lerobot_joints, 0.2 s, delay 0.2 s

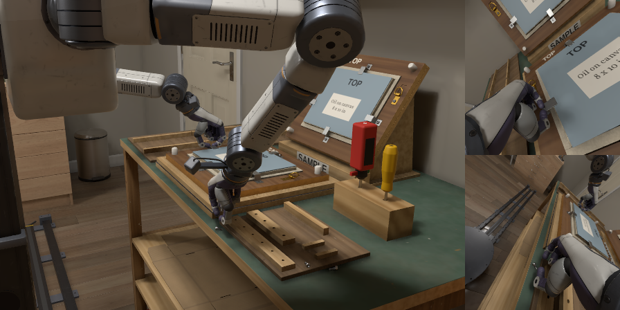R joints 89 30 -145 116 1 -13 69, 342 -72 23, 0 0 -100, 11 99 0, 9, tips 18 30 106, 18 64 108, 7 44 74, -10 40 66, -22 39 60. L joints 11 59 -31 105 34 -50 38, 512 351 53, 1 -3 -100, -100 0 -1, 0, tips 18 -35 107, 19 -53 108, 7 -44 71, -10 -41 64, -21 -39 57. Torso joints 820. Base. Camera -82 -974 493, 43 85 -30, 89 -45 0
{"right_j1.pos": 89.3, "right_j2.pos": 30.3, "right_j3.pos": -145.0, "right_j4.pos": 116.3, "right_j5.pos": 0.5, "right_j6.pos": -12.7, "right_j7.pos": 69.4, "right_grip.pos": 9, "right_thumb_x.pos": 17.5, "right_thumb_y.pos": 29.8, "right_thumb_z.pos": 106.2, "right_index_x.pos": 17.9, "right_index_y.pos": 64.1, "right_index_z.pos": 107.6, "right_middle_x.pos": 6.6, "right_middle_y.pos": 43.7, "right_middle_z.pos": 74.0, "right_ring_x.pos": -9.9, "right_ring_y.pos": 39.9, "right_ring_z.pos": 66.2, "right_little_x.pos": -21.5, "right_little_y.pos": 38.9, "right_little_z.pos": 59.5, "left_j1.pos": 10.9, "left_j2.pos": 58.6, "left_j3.pos": -31.3, "left_j4.pos": 104.8, "left_j5.pos": 34.4, "left_j6.pos": -49.7, "left_j7.pos": 38.3, "left_grip.pos": 0, "left_thumb_x.pos": 17.6, "left_thumb_y.pos": -34.7, "left_thumb_z.pos": 106.5, "left_index_x.pos": 19.0, "left_index_y.pos": -53.2, "left_index_z.pos": 107.5, "left_middle_x.pos": 6.8, "left_middle_y.pos": -43.8, "left_middle_z.pos": 71.4, "left_ring_x.pos": -9.9, "left_ring_y.pos": -40.6, "left_ring_z.pos": 63.5, "left_little_x.pos": -21.3, "left_little_y.pos": -39.4, "left_little_z.pos": 57.4, "t1.pos": 819.8, "forward.pos": 0.0, "left.pos": 0.0, "turn_left.pos": 0.0}

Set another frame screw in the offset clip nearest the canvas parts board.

{"right_j1.pos": 84.6, "right_j2.pos": 30.2, "right_j3.pos": -143.4, "right_j4.pos": 112.4, "right_j5.pos": -0.9, "right_j6.pos": -12.2, "right_j7.pos": 68.3, "right_grip.pos": 8, "right_thumb_x.pos": 17.5, "right_thumb_y.pos": 32.3, "right_thumb_z.pos": 106.2, "right_index_x.pos": 17.9, "right_index_y.pos": 61.6, "right_index_z.pos": 107.6, "right_middle_x.pos": 6.6, "right_middle_y.pos": 43.7, "right_middle_z.pos": 74.1, "right_ring_x.pos": -10.0, "right_ring_y.pos": 40.0, "right_ring_z.pos": 65.8, "right_little_x.pos": -21.3, "right_little_y.pos": 39.0, "right_little_z.pos": 59.7, "left_j1.pos": 10.8, "left_j2.pos": 58.7, "left_j3.pos": -31.3, "left_j4.pos": 104.8, "left_j5.pos": 34.4, "left_j6.pos": -49.7, "left_j7.pos": 38.3, "left_grip.pos": 3, "left_thumb_x.pos": 17.6, "left_thumb_y.pos": -31.2, "left_thumb_z.pos": 106.6, "left_index_x.pos": 18.4, "left_index_y.pos": -56.7, "left_index_z.pos": 107.8, "left_middle_x.pos": 6.7, "left_middle_y.pos": -43.8, "left_middle_z.pos": 71.8, "left_ring_x.pos": -9.9, "left_ring_y.pos": -40.7, "left_ring_z.pos": 64.0, "left_little_x.pos": -21.0, "left_little_y.pos": -39.4, "left_little_z.pos": 57.2, "t1.pos": 819.9, "forward.pos": 0.0, "left.pos": 0.0, "turn_left.pos": 0.0}
